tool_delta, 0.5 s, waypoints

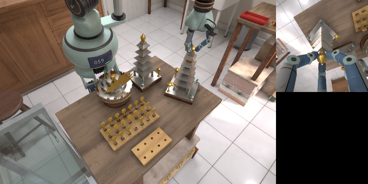R 203 397 567, 0 100 0, -96 0 27, 19, tips 0 -17 147, 16 9 147, -14 9 147. Base. Camera 655, -2 76 65, 100 3 0

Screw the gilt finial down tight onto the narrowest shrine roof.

R499500500500500446510t500495500i504502500m495502500 B500500500
